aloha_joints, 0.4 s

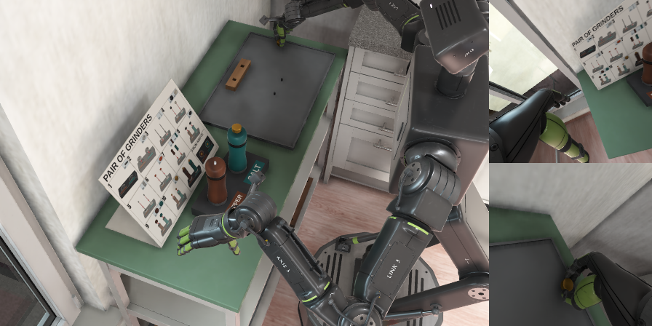R joints 84 62 -123 58 63 -44 86, 502 -639 811, -1 -1 -100, 43 -90 1, 21, tips 15 29 124, 24 64 125, 6 66 125, -10 41 65, -22 39 58. L joints 32 59 -9 114 56 -90 25, 475 368 1025, 0 0 -100, -100 0 0, 96, tips 15 12 123, 21 -106 124, 4 -106 125, -13 -107 122, -28 -104 102. Torso joints 435. Base. Camera 260 935 2085, 15 -60 -78, -97 -23 0
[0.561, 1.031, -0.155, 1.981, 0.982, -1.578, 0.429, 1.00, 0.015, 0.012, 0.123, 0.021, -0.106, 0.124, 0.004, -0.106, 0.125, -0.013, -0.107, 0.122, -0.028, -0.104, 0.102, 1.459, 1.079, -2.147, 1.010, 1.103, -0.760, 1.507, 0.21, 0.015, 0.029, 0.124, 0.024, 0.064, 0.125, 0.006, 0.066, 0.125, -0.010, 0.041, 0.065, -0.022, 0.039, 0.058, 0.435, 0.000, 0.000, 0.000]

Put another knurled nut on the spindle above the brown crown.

[0.560, 1.031, -0.154, 1.982, 0.983, -1.578, 0.429, 1.00, 0.015, 0.012, 0.123, 0.021, -0.106, 0.124, 0.004, -0.106, 0.125, -0.013, -0.107, 0.122, -0.028, -0.104, 0.102, 1.483, 1.096, -2.143, 1.040, 1.092, -0.784, 1.504, 0.05, 0.016, 0.042, 0.121, 0.023, 0.057, 0.124, 0.006, 0.059, 0.123, -0.010, 0.040, 0.061, -0.021, 0.039, 0.054, 0.435, 0.000, 0.000, 0.000]
